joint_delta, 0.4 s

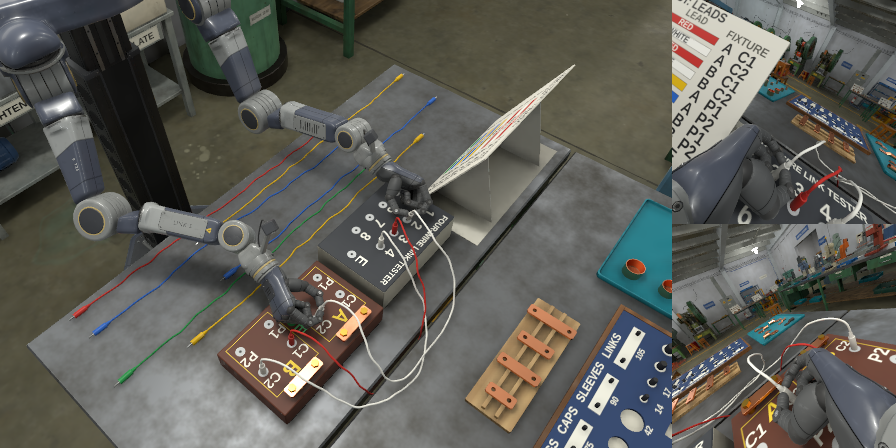R joints 16 46 -56 57 -23 -35 136, 761 -108 83, 72 52 -45, 60 -80 5, 0, tips 18 36 105, 19 57 107, 6 45 62, -10 43 56, -22 42 51. L joints -2 38 9 63 9 -34 55, 755 187 106, 63 -60 -49, -69 -72 0, 0, tips 17 -35 107, 19 -57 108, 6 -45 63, -10 -43 55, -22 -42 50. Torso joints 554. Base. Camera 1149 -499 1058, -42 46 -78, 74 67 -1

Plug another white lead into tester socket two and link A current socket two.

R502498501497497505501500t501507497i500491494m500500500r499500499l500500500 L500495500502502502498499t501491496i502509494m500500500r500500500l500500500 B500500500
